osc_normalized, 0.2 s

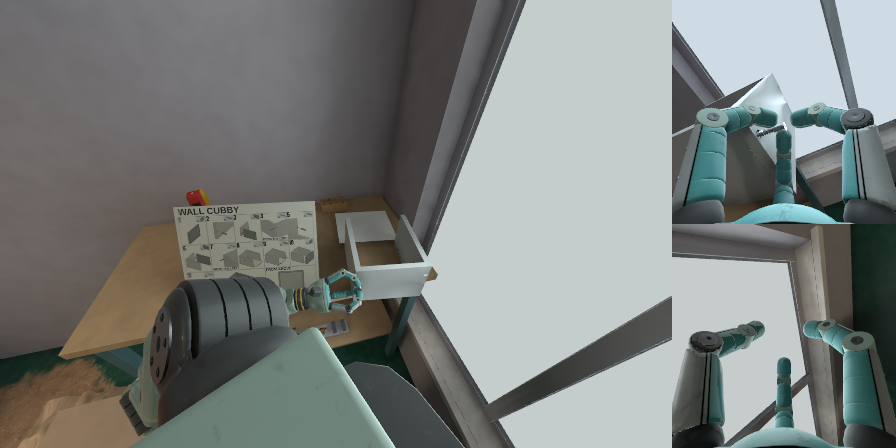R 251 -346 724, 53 -50 -69, -14 75 -65, 50, tips 0 -33 147, 28 16 147, -29 17 146. L 338 327 913, 87 -48 12, -49 -87 8, 16, tips 0 16 132, 14 -8 133, -14 -8 133. Base. Head 55 40. Camera 71 70 1451, 44 63 -64, 82 -58 0

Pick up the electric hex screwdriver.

[0.000, 0.000, 0.000, 0.000, 0.000, 0.000, 0.30, 0.000, 0.000, 0.000, 0.000, 0.000, 0.000, 0.000, 0.000, 0.000, -0.004, 0.001, 0.000, 0.000, 0.000, 0.000, 0.78, 0.000, 0.000, 0.000, 0.000, 0.000, 0.000, 0.000, 0.000, 0.000, 0.000, 0.000, 0.000, 0.000, 0.000]
